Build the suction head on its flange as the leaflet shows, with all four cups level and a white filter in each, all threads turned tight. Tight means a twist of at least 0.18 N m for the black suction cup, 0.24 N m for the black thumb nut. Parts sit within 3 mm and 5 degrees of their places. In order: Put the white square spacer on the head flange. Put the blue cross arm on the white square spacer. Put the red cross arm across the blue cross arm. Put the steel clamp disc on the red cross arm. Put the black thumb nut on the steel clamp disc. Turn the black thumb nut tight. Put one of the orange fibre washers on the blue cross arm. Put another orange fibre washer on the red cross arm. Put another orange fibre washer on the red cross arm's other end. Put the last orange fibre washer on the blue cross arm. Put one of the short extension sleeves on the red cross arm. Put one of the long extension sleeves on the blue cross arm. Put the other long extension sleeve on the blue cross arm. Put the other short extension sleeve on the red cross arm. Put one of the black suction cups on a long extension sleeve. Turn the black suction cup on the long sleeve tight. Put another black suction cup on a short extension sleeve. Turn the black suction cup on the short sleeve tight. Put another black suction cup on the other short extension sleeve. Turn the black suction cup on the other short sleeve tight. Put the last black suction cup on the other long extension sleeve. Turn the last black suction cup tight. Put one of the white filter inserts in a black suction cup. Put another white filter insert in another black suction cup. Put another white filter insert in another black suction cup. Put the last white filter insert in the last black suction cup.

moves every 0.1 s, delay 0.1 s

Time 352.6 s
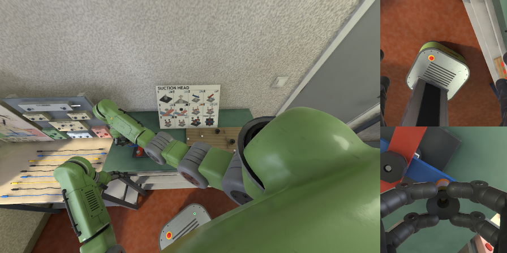C552 R411661350500600500412500452008t519487629i518511630m482514630r482487630e476607308 L406669287500600500544500590126t518574647i518426647m482426647r482574647e448626224 E465552

R501498499500558500500
R502498499500558500500
R502498499500558500500
R502498499500556500500m500492496
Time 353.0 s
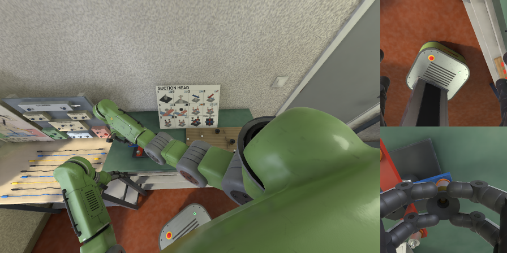C552 R411661350500600500405500532008t519487629i518511630m482514630r482487630e476608308 L406669287500600500544500590126t518574647i518426647m482426647r482574647e448626224 E465552

R502497499500549500500
R502497499500539500500
R501497499501523500500
R502497499501509500500
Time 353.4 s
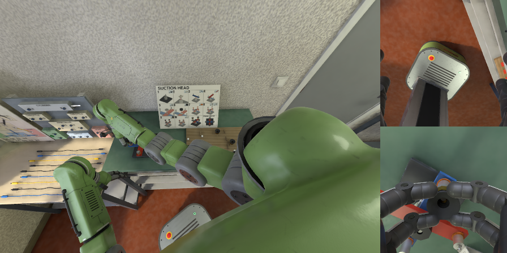C552 R411661350500600499449501586008t519487629i518511630m482514630r482487630e476608308 L406669286500600500544500590126t518574647i518426647m482426647r482574647e448626224 E465552

Rt500501499i500496497m500495497r500506497
hold
Ri500495497m500494497
R501498499500499500500t500499500i500498498m500497498r500503498
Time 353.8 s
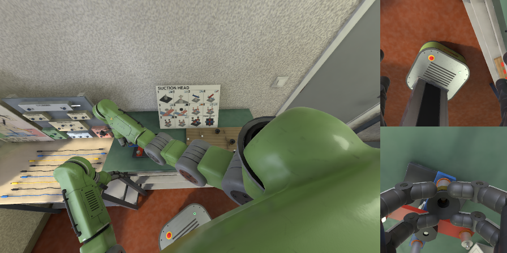C552 R411661350500600500456500590009t519487629i518512630m482514630r482487630e476608308 L406669287500600500544500590126t518574647i518426647m482426647r482574647e448626224 E465552

R501498499500498500500t500495501i500505500m500502499r500497499
R502498499500497500500t500493502i500509501m500506500r500493500
R502498499500496501500t500494502i500509501m500507501r500493500
R502499499500495500500t499497500i500507500r500493500
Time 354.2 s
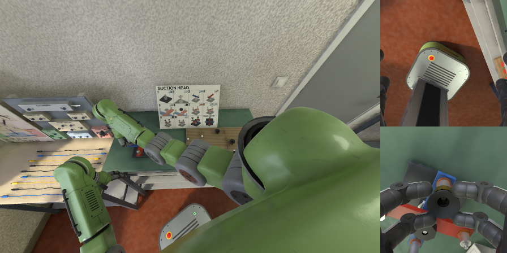C552 R411661350500600500453500588020t519481631i518517630m482518630r482482630e475608309 L405669287500600500544500590126t518574647i518426647m482426647r482574647e447626224 E465552

R502500499500490500500i500503500r500497500
R501499499500473500500m500501500
R501500499500456500500i500499500r500501500
R501499500500446500500
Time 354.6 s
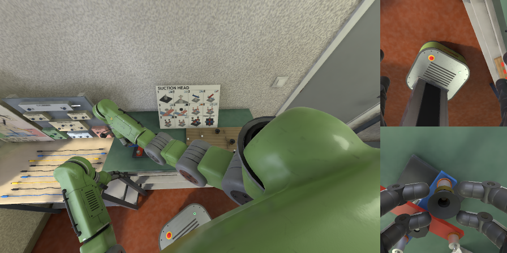C552 R411661350500600500430500572027t518479630i518522631m482521631r482478630e475608309 L405669287500600500544500590126t518574647i518426647m482426647r482574647e448626225 E465552

R502499500500444500500
R502499499500444500500
R502499499500444500500
R502499499500444500500
